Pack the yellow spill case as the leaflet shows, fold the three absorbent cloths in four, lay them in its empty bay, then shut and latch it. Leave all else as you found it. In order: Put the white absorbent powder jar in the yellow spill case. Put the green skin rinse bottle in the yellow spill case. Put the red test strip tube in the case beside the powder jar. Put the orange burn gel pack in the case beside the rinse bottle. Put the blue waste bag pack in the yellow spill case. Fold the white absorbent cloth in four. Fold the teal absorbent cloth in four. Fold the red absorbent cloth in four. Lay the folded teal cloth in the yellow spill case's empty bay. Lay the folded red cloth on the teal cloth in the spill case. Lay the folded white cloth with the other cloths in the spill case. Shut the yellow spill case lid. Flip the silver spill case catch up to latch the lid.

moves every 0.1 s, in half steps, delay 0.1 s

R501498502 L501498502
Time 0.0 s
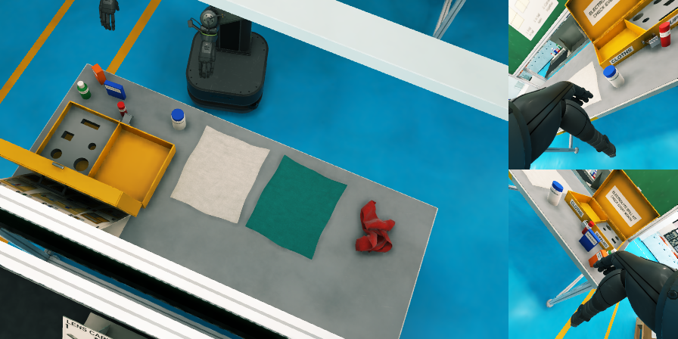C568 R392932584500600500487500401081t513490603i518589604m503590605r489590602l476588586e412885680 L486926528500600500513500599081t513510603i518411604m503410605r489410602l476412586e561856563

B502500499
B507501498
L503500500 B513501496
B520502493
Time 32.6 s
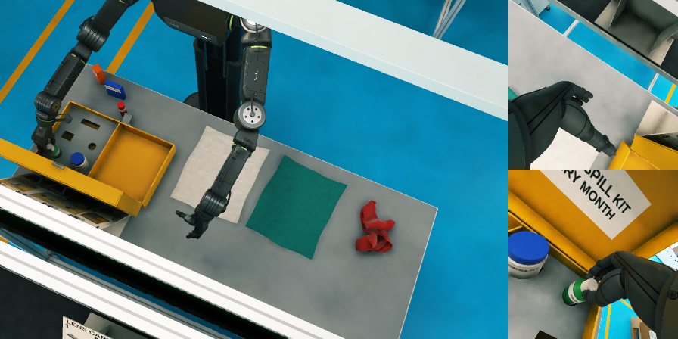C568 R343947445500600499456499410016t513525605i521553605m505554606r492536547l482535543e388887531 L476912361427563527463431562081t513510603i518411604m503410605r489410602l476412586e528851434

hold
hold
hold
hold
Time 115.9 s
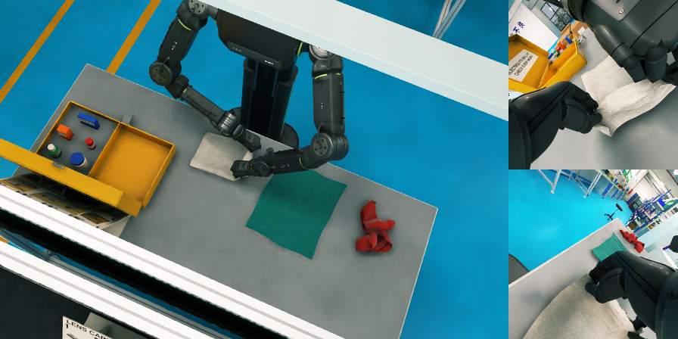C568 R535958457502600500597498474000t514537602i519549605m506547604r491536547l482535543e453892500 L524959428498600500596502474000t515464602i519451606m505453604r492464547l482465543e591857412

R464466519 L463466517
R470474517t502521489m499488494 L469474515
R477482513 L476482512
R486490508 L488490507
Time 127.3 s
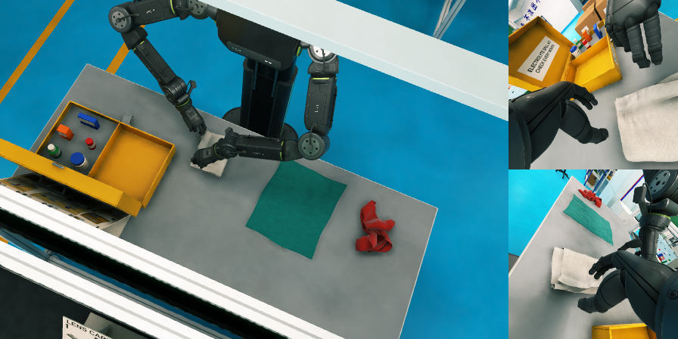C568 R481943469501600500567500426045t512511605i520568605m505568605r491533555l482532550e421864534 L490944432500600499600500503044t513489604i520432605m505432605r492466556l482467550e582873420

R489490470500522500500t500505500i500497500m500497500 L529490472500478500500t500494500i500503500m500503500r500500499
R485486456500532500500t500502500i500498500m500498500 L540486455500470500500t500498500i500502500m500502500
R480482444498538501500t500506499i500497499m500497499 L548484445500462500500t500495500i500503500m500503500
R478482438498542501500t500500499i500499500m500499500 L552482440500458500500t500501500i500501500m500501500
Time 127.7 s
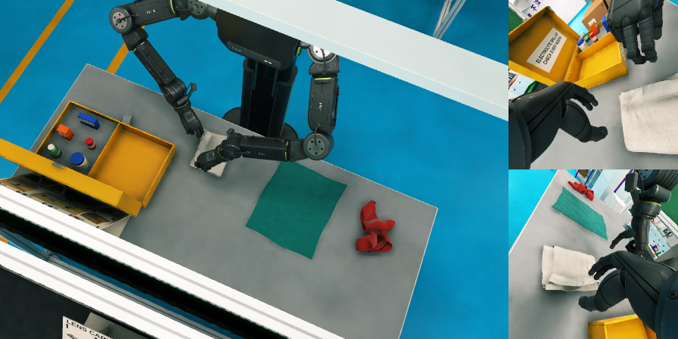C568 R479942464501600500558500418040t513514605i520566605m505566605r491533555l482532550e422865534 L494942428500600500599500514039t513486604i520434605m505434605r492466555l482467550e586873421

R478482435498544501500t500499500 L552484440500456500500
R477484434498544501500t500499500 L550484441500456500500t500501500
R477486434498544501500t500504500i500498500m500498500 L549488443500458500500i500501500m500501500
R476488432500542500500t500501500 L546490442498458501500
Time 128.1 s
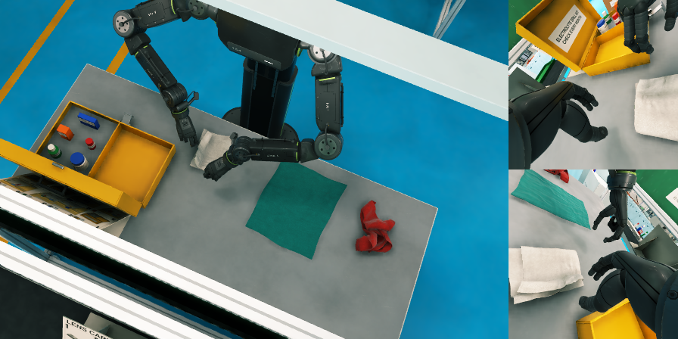C568 R475940454500600500537500407038t512514604i520565605m505565605r491533555l482532550e424870532 L502940418500600500593500537039t513486604i520435605m505435605r492466555l482467550e595874422

R477492431500544500500t500505500i500497500m500497500 L546492442498458501500t500495500i500503500m500503500e531500506
R476494429498544501500t500500501i500499500m500499500 L544494444498456501500t500498500i500502500m500502500
R479496430498544501500e527536457 L544496444500456500500t500495500i500503500m500503500
R479498427498542501500t500499500i500499500m500499500 L543498445500456500500t500500501i500501500m500501500
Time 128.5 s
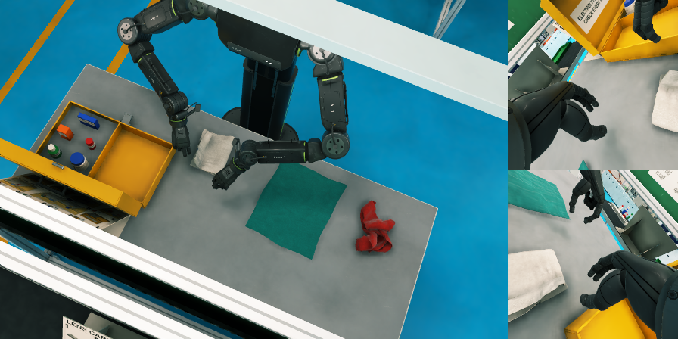C568 R472939443501600500515500401033t513517604i520562605m505563605r491533555l482532550e427875528 L509939409500600500582500557033t513483604i520437605m505437605r492466555l482467550e601874423

R481498425498542501500 L541498446499456498500t500501500
R482498424498542501500t500502500 L538498446499458498500t500501500
R481498423498544501500t500501500 L537500447499458498500
R483498421498544501500 L537500447500458500500t500498500i500501500m500501500
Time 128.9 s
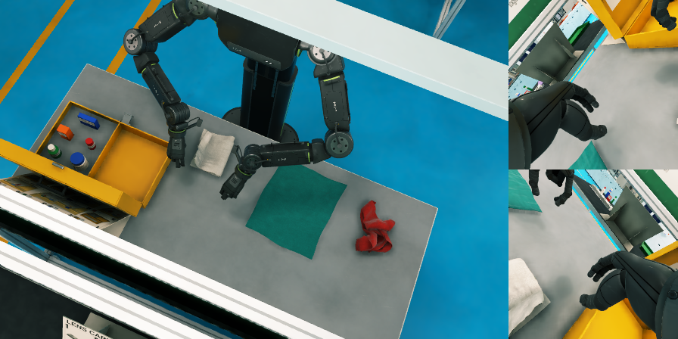C568 R468939431500600500492500400032t513517605i520561605m505562605r491533555l482532550e432881520 L515938400500600500566500575032t513483605i520438605m505438605r492466555l482467550e604875425

R483498421500544500500i500499500m500499500 L535500448500456500500t500499500
R487498423500542500500 L534498452500458500500
R490498436498534501500 L527498460499464498500
R492498455500524503500 L520498471497474500500r500500501
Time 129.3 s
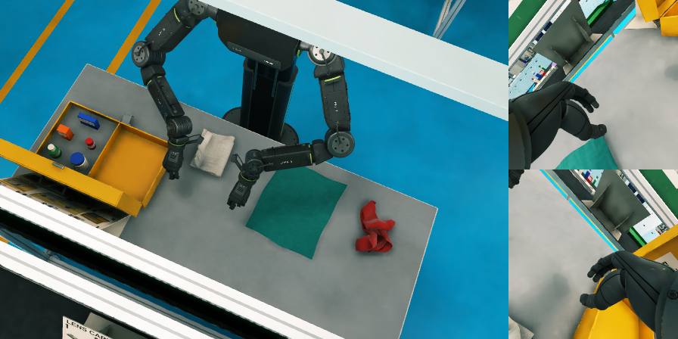C568 R465939419501600500469501405030t513518604i520561605m505561605r491533555l482532550e439886511 L520939392500600501547499588030t513482605i520439605m505439605r492466555l482467550e604876426

R494498474498514501500
hold
L503498500500498500500
R501498502
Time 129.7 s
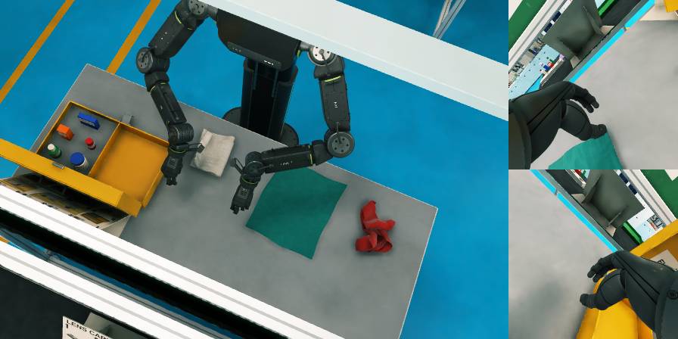C568 R464939414500600500461500408030t513518604i520561605m505561605r491533555l482532550e443887505 L522938389500600500540500592030t513482605i520439605m505439605r492466556l482467550e604876426

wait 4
L498498501
R500498503
hold
hold
L500500503
hold
hold
B500502500
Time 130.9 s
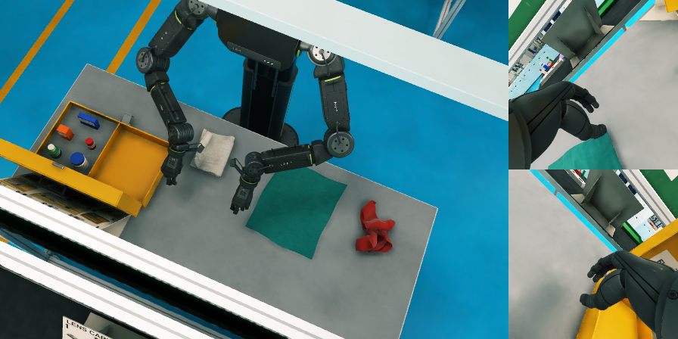C568 R464938414500600500461500408030t513518604i520561605m505561605r491533555l482532550e443887505 L522939389500600500540500592030t513482605i520439605m505439605r492466556l482467550e604876426

B500509500
R501500502 L501498502 B500520500
B500531500
B500540500
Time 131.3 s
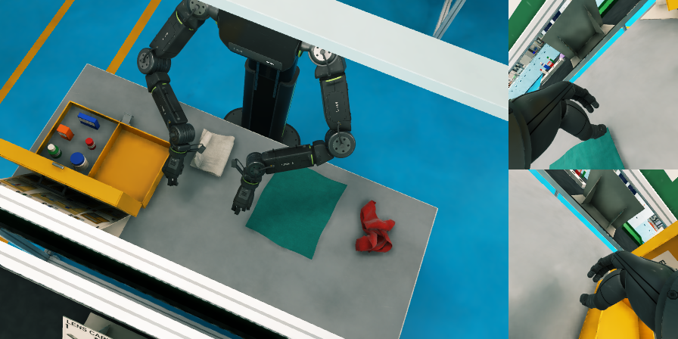C568 R467939413501600499461500408030t513518604i520561605m505561605r491533555l482532550e446887504 L524938388501600500540500592030t513482605i520439605m505439605r492466556l482467550e607876424

B501548500
B501555500
B501560500
B500563500
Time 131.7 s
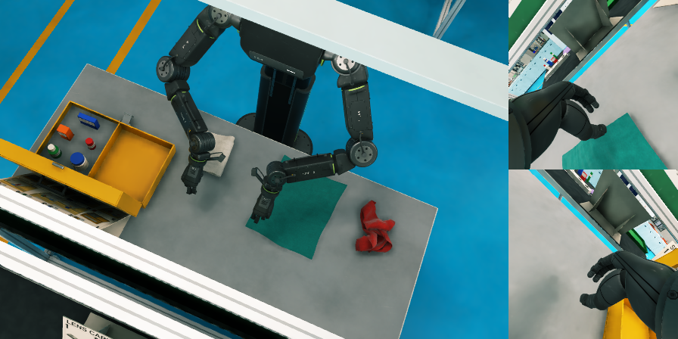C568 R486939404500600500461500408030t513518604i520561605m505561605r491533555l482532550e465888496 L543938380500600500540500592030t513482605i520439605m505439605r492466556l482467550e625876416

B500564500
B501564500
B501561500
B501557500
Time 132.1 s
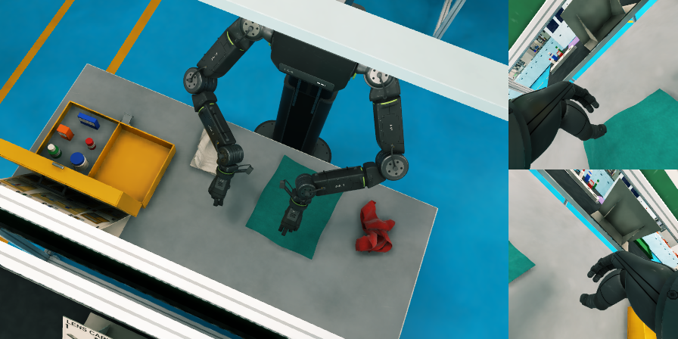C568 R511938393500600500461500408030t513518604i520561605m505561605r491533555l482532550e489887485 L568938369500600500540500592030t513482605i520439605m505439605r492466556l482467550e650876405

B500552500
B500545500
B500535500
B500525500
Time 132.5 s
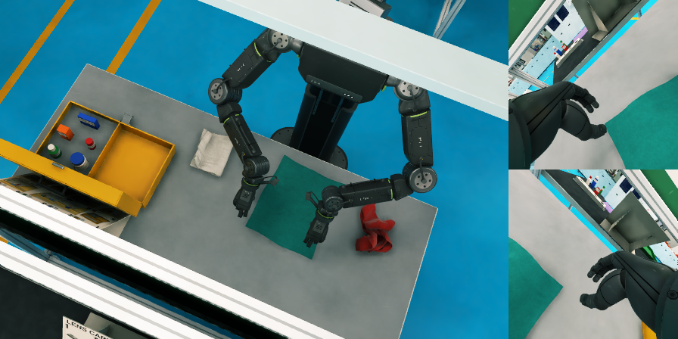C568 R532939384500600500461500408030t513518604i520561605m505561605r491533555l482532550e510887476 L589939359500600500540500592030t513482605i520439605m505439605r492466556l482467550e670876396

B500516500
hold
hold
hold
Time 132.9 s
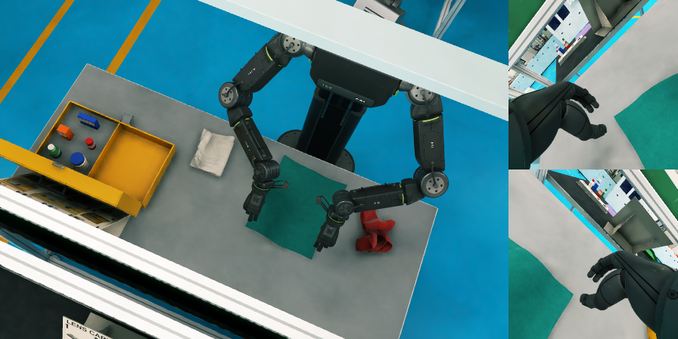C568 R538939381500600500461500408030t513518604i520561605m505561605r491533555l482532550e517887473 L596939356500600500540500592030t513482605i520439605m505439605r492466556l482467550e677877393

hold
hold
hold
R502506499 L500506497
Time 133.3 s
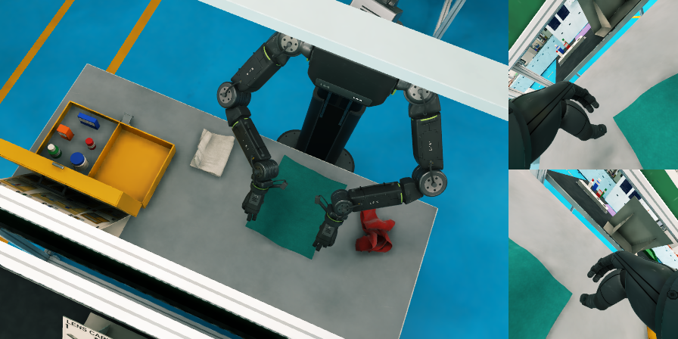C568 R538939381500600500461500408030t513518604i520561605m505561605r491533555l482532550e516887473 L595938357500600500540500592030t513482605i520439605m505439605r492466556l482467550e677876393

R497518500t500501500 L496516495t500499500i500501500
R495538497 L491536489
R493556495 L489554483
R493568495i500499500m500499500 L488568479m500501500
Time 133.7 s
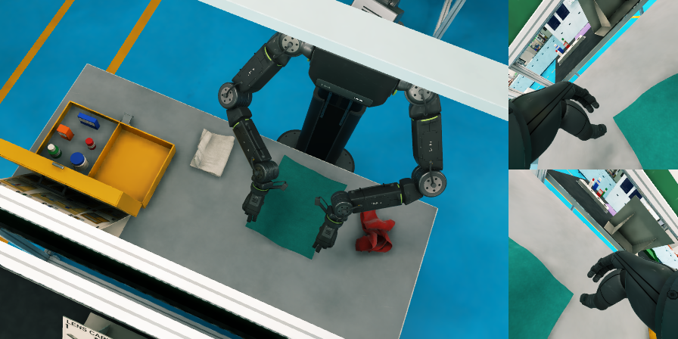C568 R538941381500600500461500408030t513518605i520561605m505561605r491533555l482532550e517888473 L595941356500600500540500592030t513482605i520440605m505439605r492466556l482467550e676877394

R493574495501502502500 L489574480
R495576497 L493578485
R496578498 L496578488
R498578501 L498580494
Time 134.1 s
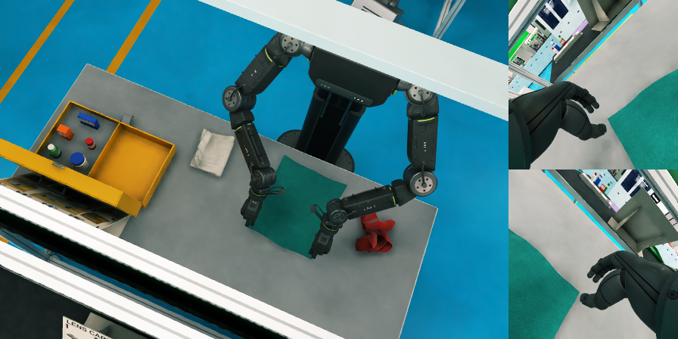C568 R536952380500600500460500408029t513519605i520560605m505560605r491533555l482532550e521890471 L593952352500600500540499592029t513481605i520440605m505440605r492466556l482467550e670881395

R500576503 L499578498e457522517
R500562503 L500564500
R501546502 L501546502
R501530502 L501532502
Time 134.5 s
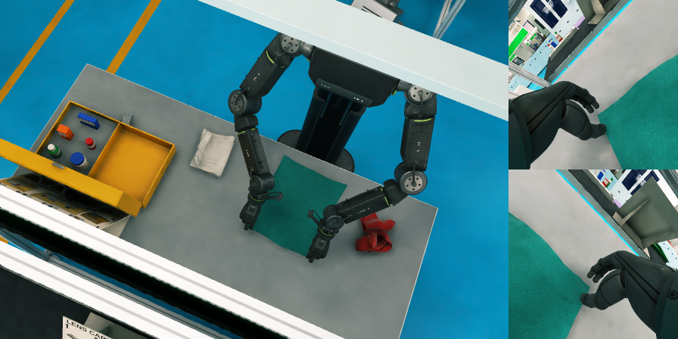C568 R536964379500600501460501408029t513519605i520560605m505560605r491533555l482532550e527893469 L592964351500600500540500592029t513481605i520440605m505440605r492466556l482467550e664885398

R501522502 L501522504
R501516502 L500518503
R501512502 L501514502
R500508503
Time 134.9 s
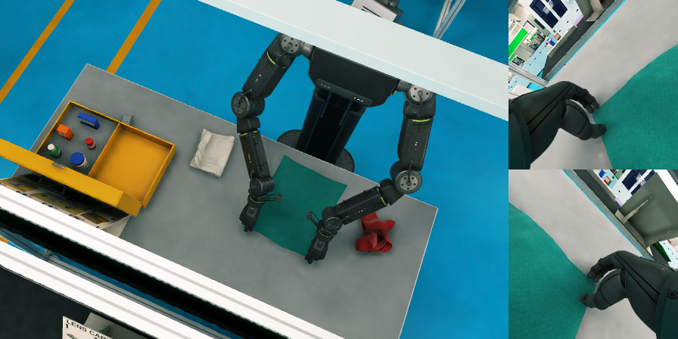C568 R536969379500600501460500408029t513519605i520560605m505560605r491533555l482532550e529894468 L592969351500600500540500592029t513481605i520440605m505440605r492466556l482467550e661886400

hold
hold
hold
Rt500502500i500497500m500498500 Lt500497500i500503500m500502500
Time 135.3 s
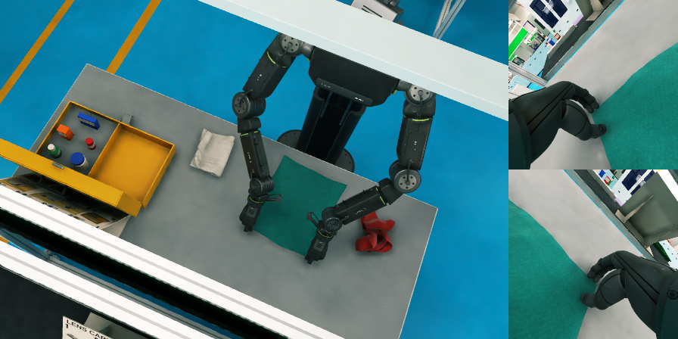C568 R536970380500600500460500408028t513519604i520560605m505560605r491533555l482532550e529894468 L592970351500600500540500592029t513482604i520440605m505441605r492466556l482467550e660886400

Rt500504500i500498500 Lt500496500i500502500r500500499
Rt501513497i499494499m500494498r500501498l500501499 Lt501487497i500506498m500506498r500500498l500500499
Rt502521494i499490498m500491497r500500497l500500498 Lt502478494i499510498m500509497r500500497l500500498
R500502500t502521493i499489497m500490497l501500498 Lt502478493i499510497m500510497
Rr500500498l501500498 Li499508498r500500498l501500498
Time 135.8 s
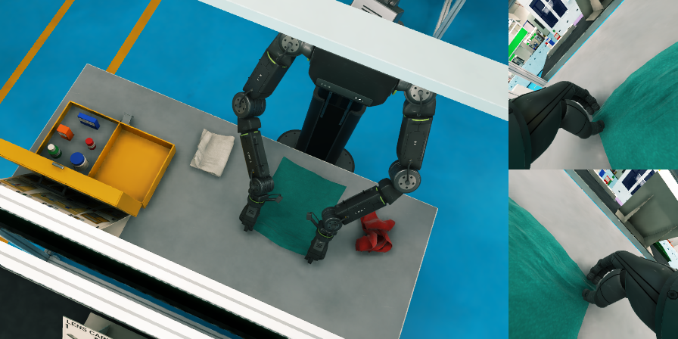C568 R536970380500600500460500408012t514530602i519554604m505554603r491534554l482533549e529894468 L592970351500600500540500592012t513471602i520446604m505446603r492466554l482467549e660887400

Rt500508497i499494498m500495499r500500498l501500498 Lt501492497i499506499m500505499r500500498l501500498
Rm500495499r500500498l500500498 Lm500504499r500500498
Rt500508497i499494498m500495498r500500498l500500498 Lt500493498i499507498m499505499r500500498l500500498
Rt500509497i499493498m500494498r500500498l500500498 Lt501492497i499508498m499505499r500500498l500500498
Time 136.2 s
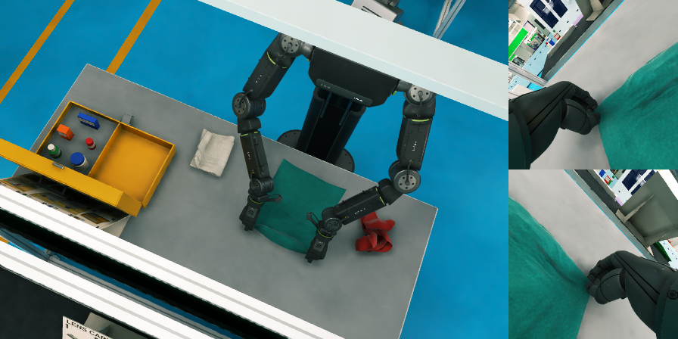C568 R536970379500600500460500408000t515538600i519550604m505549603r492534551l483533546e530894468 L592970351500600500540500592000t514462600i519450604m505452602r492466552l483467546e660887400

Ri499492498r500501498 Lt501491496i499509497m500506498r500500498
Rm499494498r500501498l500501498 Lt501490496m500506498r500500498l500500498
Rt500510496i499491498m499493498 Li499509497r500499498l500499499
Rt500511495i499491497m499493497 Li499510497l500499499
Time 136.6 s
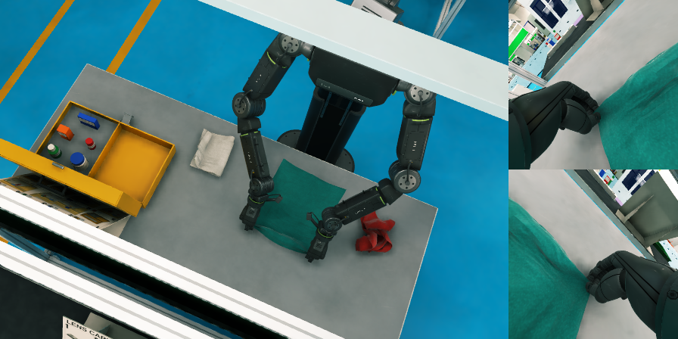C568 R536970379500600500460500408000t515538601i519549604m505548603r492534549l482533544e530894468 L592970351500600500540500592000t514462600i519451604m505454603r492466549l482467544e660887400

Rm500493497r500501499l500501499 Lt501489496m500506498
Rt500512495i499490496 Lm500506497r499499499l500499499
Lt501488495i499510496m500507497
Rr500501499l500501500 Li499511496
R503498503 L501498504t500488494r500499499
R504492505m500493497 L503492507t500487494i498511496
R506478511e483494511 L506478513
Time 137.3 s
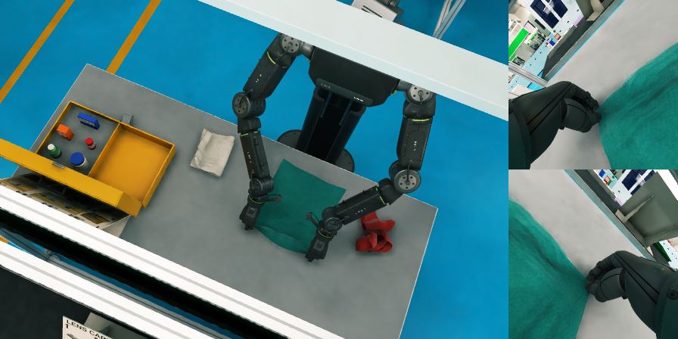C568 R536970380500600500460500408000t515539601i519549605m505546603r492536547l481535543e529894468 L592970351500600500540500592000t515462601i520451605m506454604r491465547l482465543e660887400

R508460519t500512494 L511460520m499507497r500499500
R513446528i499489496 L514446527
R516442533m499493497 L515438534i498511496
R517440537 L517436537m499507496
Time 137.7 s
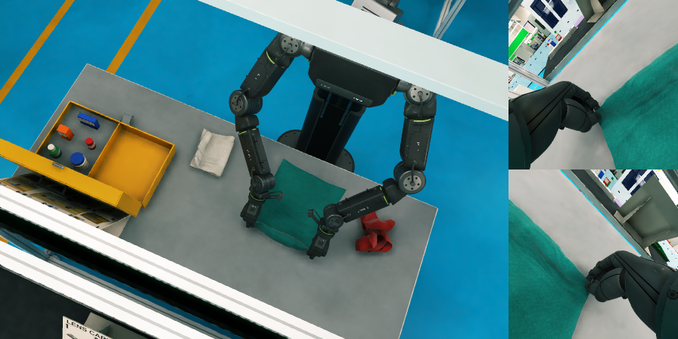C568 R537965381500600500460500408000t515538601i520549605m506546603r492536547l481535543e526893471 L593965353500600500540500592000t515462601i520452605m506455604r492464547l482465543e666886399

R517442537t499513494 L519438539
R519442539 L520442541t500486494i497511496e549480494
R520444541 L521444542
R521446542 L524446545
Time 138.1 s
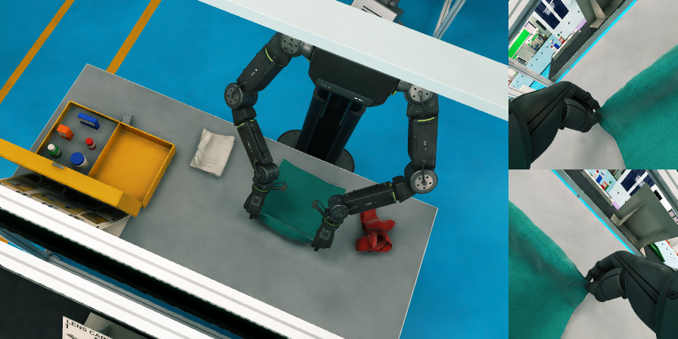C568 R540956387500600500460500408000t516538602i521548605m505544603r492536547l481535543e522893477 L596956359500600500540500592000t515462602i521452605m505455604r492464547l482465543e674884399

R524450545i497489496 L525448550i498512495m499507496
R525454550 L527452553498500501500
R526458554498500501500t499514494m499494497e482494535 L528458557497500503500m500508496
R528464557493500503500e486496543 L531466560491500505500
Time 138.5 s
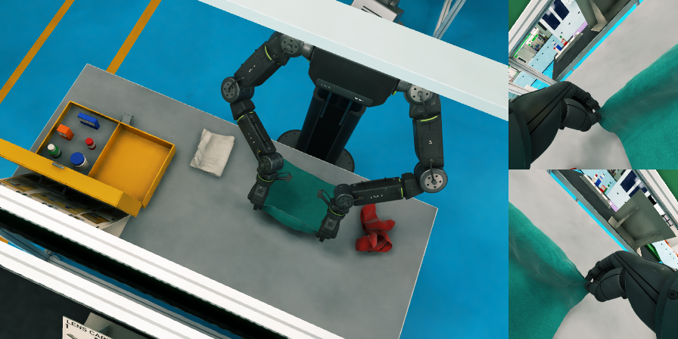C568 R543948394500600500460500408000t516538602i520548605m505544603r492536547l481535543e519892483 L600947366500600500540501592000t515461602i521452606m504456603r492464547l482465543e681881399

R531468560485500507500 L533472563485500507500t500486493
R533474563479500509500 L533476566479500509500m499507497
R533480566475500510500t500514493 L534482568476500509500e546504535
R534488568475498510500i497488495 L535490569476502509500e542504536
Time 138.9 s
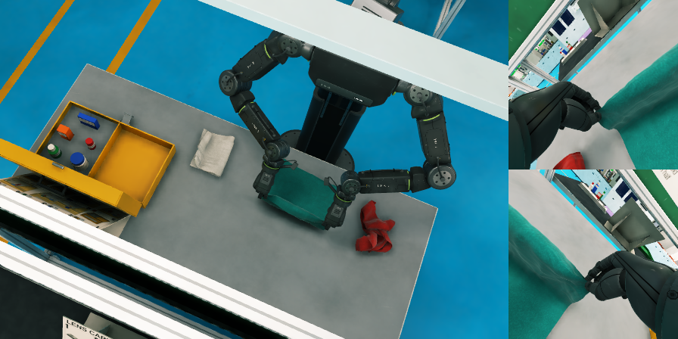C568 R547943402497600494460493409000t515539602i520549605m504543603r492536547l481535543e517891491 L604943375497600493539508592000t515461602i521452605m506456603r492464547l482465543e689881403

R534496568476496509500 L535498569479502509500
R534504565481494508500 L534506568482504509500
R533512563482492507500 L532512569483506508500
R530516556487492506500 L529516561487508506500
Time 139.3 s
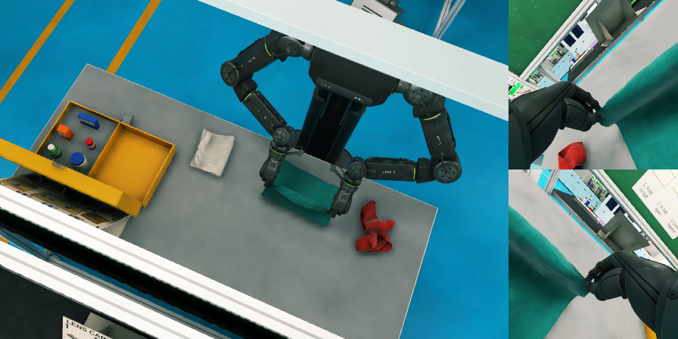C568 R552941412492598481462479410000t515539602i519549605m504543603r492536547l481535543e518892501 L610942385492598481540521589000t515461602i521452605m505457604r492464547l482465543e696882409

R524516545490494503500 L522516546491508505500
R514512530494496502500 L515512531
hold
hold
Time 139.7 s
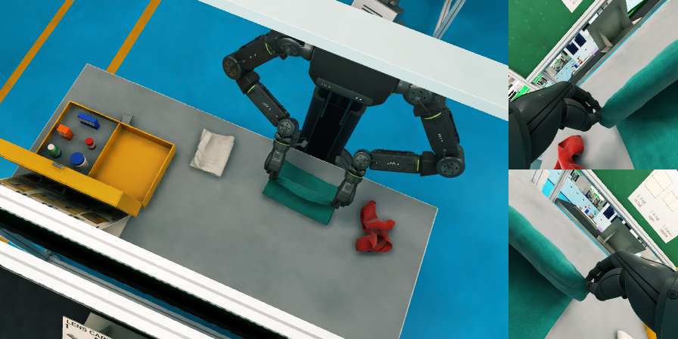C568 R556944419490596475466473410000t515539602i519549605m504543603r492536547l481535543e520891508 L613944393488596476542527586000t515461602i521452605m505457604r492464547l482465543e700882414

hold
hold
hold
hold
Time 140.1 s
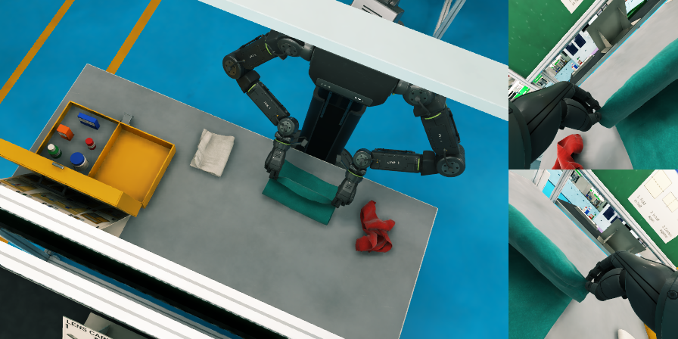C568 R556944420490596474466473410000t515539602i519549605m504543603r492536547l481535543e520891509 L614944394488596476543527586000t515461602i521452605m505457604r492464547l482465543e700883414

R505502506 L504504505
R510508512e501500502 L508510509
R519518523e506504508 L515522519
R525528534 L521532526
R530536540 L526540533
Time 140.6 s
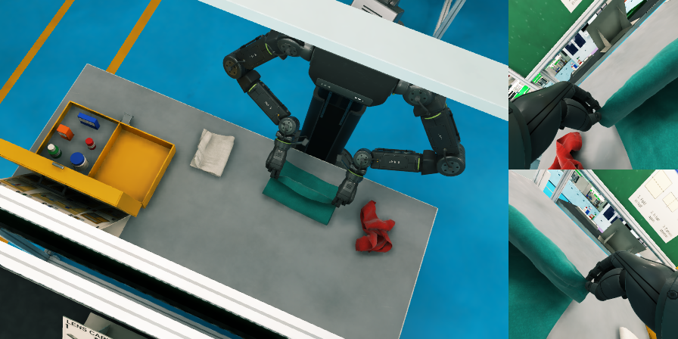C568 R558946422490596474466472410000t515539602i519549605m504543603r492536547l481535543e520891509 L615946395488596476543527586000t515461602i521452605m505457604r492464547l482465543e701883415

R530542543 L528544534e505508516
R528544541 L526548535e501508517
R527548540 L522548534
R526550538 L520550535496502501500
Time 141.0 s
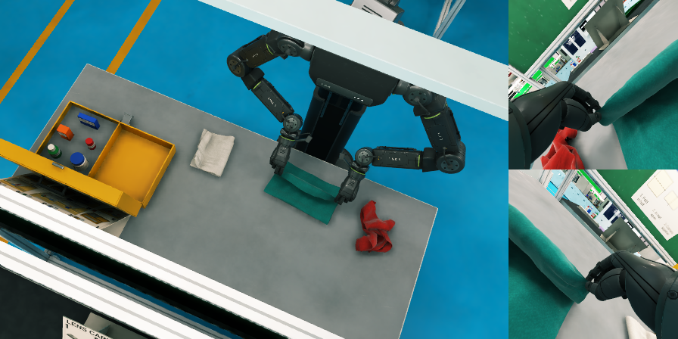C568 R563952428490596474466472410000t515539602i519549605m504543603r492536547l481535543e524893512 L619953400487596475543528586000t515461602i521452605m505457604r492464547l482465543e702884418

R521552539496500501500 L519552533493504503500
R519554536487502506500 L518552532485508507500
R518556535478502508500 L517550530480514511500
R514546527476502509500 L513542526479514512500
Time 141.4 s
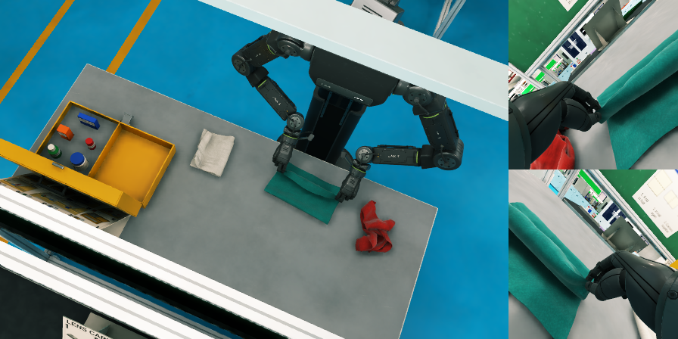C568 R566961433488595471466469411000t515539602i519549605m504543603r492536547l481535543e528894515 L622961405485595471544533584000t515461602i521452605m505457604r492464547l482465543e701886422

R512534521479502506500 L509530518483512511500
R507520512 L504518512
R503510507494500502500
hold
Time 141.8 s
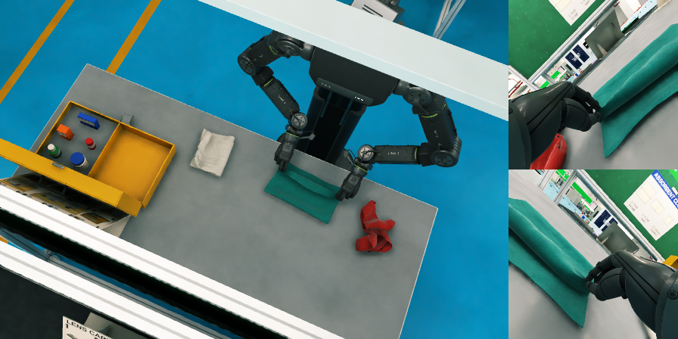C568 R567966436485591461467459415000t515539602i519549605m504543603r492536547l481535543e533896517 L623966407478591464547542578000t515461602i521452605m505457604r492464547l482465543e700889425

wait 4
R498500501
R497500500
hold
hold
hold
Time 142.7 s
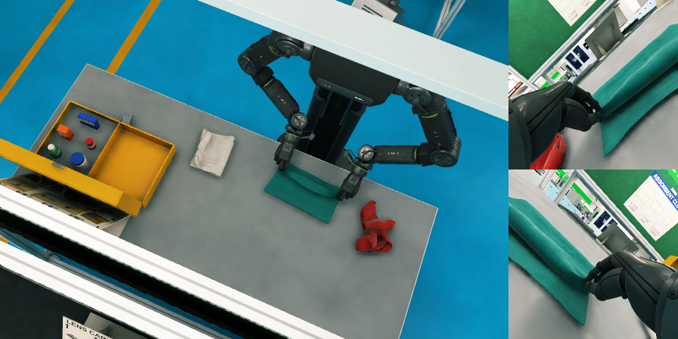C568 R567966436485591461467458415000t515539602i519549605m504543603r492536547l481535543e534896517 L623966407478591464547542578000t515461602i521452605m505457604r492464547l482465543e700889425

R500498500 L500498500
R500496500t499508496i499491497m501498499r500499501l500500501 L500496500t499491496i497509497m500503498r500500501l500500501
R500492500t498494501i500501499m501507501r500498505l501498504 L498492501t498505501i498499499m501494501r500501502l501502505
R500490503t498480502i500512500m501518502 L498490501t498519503i499488500m501483502r500502507l501502504
R501492507t497475503i500516500m501522503l501498506 L502492506t498525502i500484499m501479501r500502504l501502506
R503494513t498478501m500517501r500500502 L506494511t498522501i500485500m500483501
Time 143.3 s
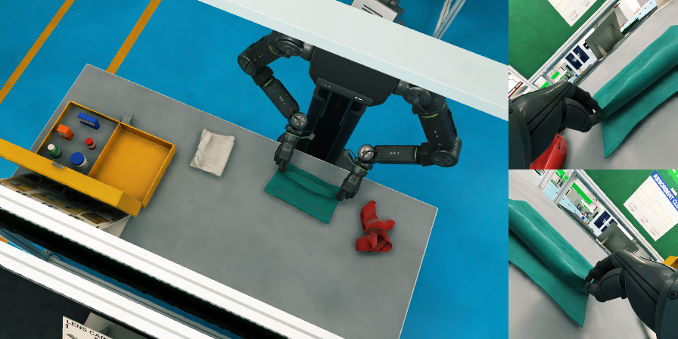C568 R567965436485591461467458415004t514534603i520551605m505549604r492534551l482534546e533896517 L623966407478591464547542578003t514466603i520450605m505452604r492465550l482467546e700888425

Rt499490500i500506500m500507500r500500502 Lt499510500i500493500m500492500r500500502l500500502
Rt500498500m500501500 Lm500498500l500500501
Rr500500502
L501500502t500499500i500501500r500500502
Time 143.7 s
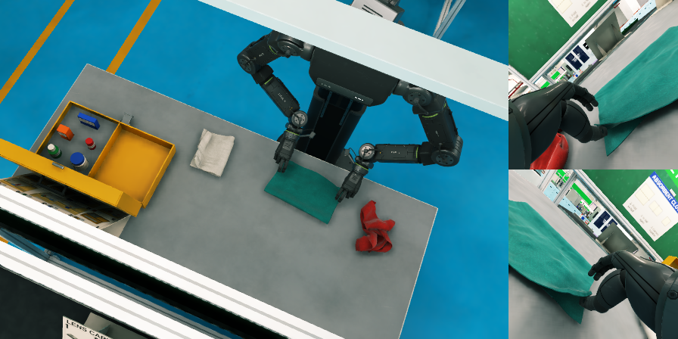C568 R567965438485591461467458415038t512514604i520564605m505565605r492534553l482533550e533896518 L624965408478591464547542578038t512486604i520436605m505436605r492466554l482467549e701888426

Rr500500502
hold
hold
R499500508t500499500i500501500m500501500 L505498506t500501500i500499500m500499500
R498500517t500498500i500502500m500502500 L513498510t500502500i500498500m500498500
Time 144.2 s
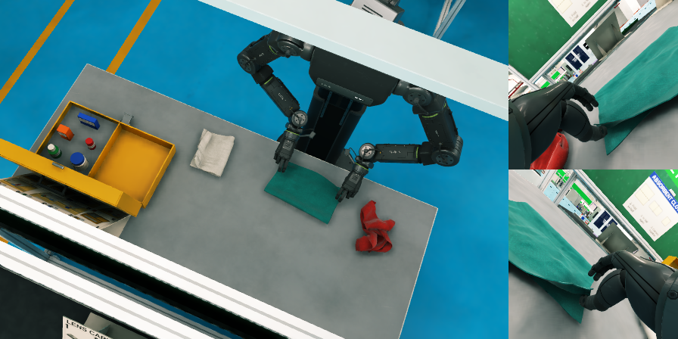C568 R567965438485591461467458415036t513515605i520564605m505564605r492534555l482533550e533896518 L624965408478591464547542578036t512485604i520436605m506436605r492466555l482467550e701888426

R494498533 L527498517
R488494546m500501500e478482520 L540496521
R482482548 L548488518
R480470542 L550478511e533470494
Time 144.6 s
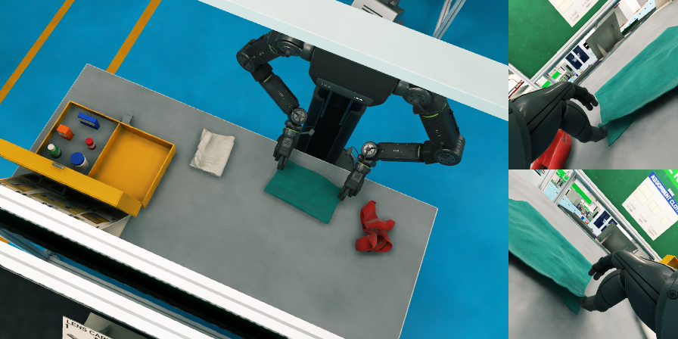C568 R567965442485591461467458415040t512513605i520566605m505566605r492534556l482533550e532894520 L627965410478591464547542578040t512487604i520435605m506434605r492466555l482467550e703887426

R483456527 L541464503e534464488
R489446514 L529454495
R498440501504492499500 L514444489502504499500
R505438493509486498500 L502442483503508495500
